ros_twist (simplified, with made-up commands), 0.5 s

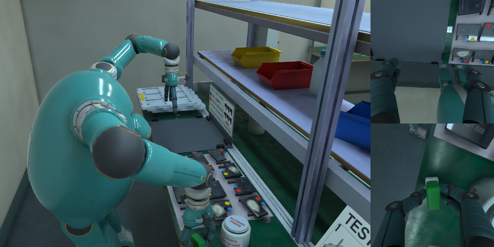R 266 -402 25, 2 0 -100, 93 36 2, 17, tips 0 -16 143, 12 18 145, -12 17 145. L 322 241 217, 0 0 -100, 0 -100 0, 126, tips 0 75 145, 12 -74 147, -12 -74 147. Base. Camera 60 -1057 709, 22 89 -40, 97 -24 1

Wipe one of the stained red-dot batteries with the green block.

right_twist: {linear: {x: 0.000, y: 0.001, z: 0.039}, angular: {x: 0.00, y: 0.00, z: 0.00}}
right_gripper: {position: 0.000}
right_thumb: {thumb_x: 0.000, thumb_y: 0.000, thumb_z: 0.002}
right_index: {index_x: 0.000, index_y: 0.000, index_z: 0.000}
right_middle: {middle_x: 0.000, middle_y: 0.000, middle_z: 0.000}
left_twist: {linear: {x: 0.000, y: 0.000, z: 0.000}, angular: {x: 0.00, y: 0.00, z: 0.00}}
left_gripper: {position: 0.126}
left_thumb: {thumb_x: 0.000, thumb_y: 0.000, thumb_z: 0.000}
left_index: {index_x: 0.000, index_y: 0.000, index_z: 0.000}
left_middle: {middle_x: 0.000, middle_y: 0.000, middle_z: 0.000}
cmd_vel: {linear: {x: 0.000, y: 0.000}, angular: {z: 0.000}}
